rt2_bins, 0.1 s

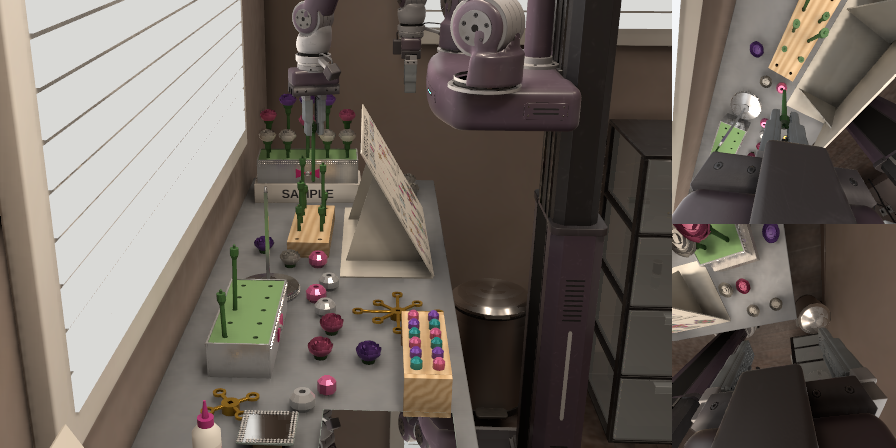R 173 -529 272, 0 0 -100, 0 -100 0, 94. L 380 5 289, 0 -1 -100, -95 -32 0, 13. Base. Camera 236 1750 741, 5 -93 -35, -100 -6 0

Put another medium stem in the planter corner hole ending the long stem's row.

0 128 128 128 128 128 128 0 134 143 136 128 128 138 254 128 128 128
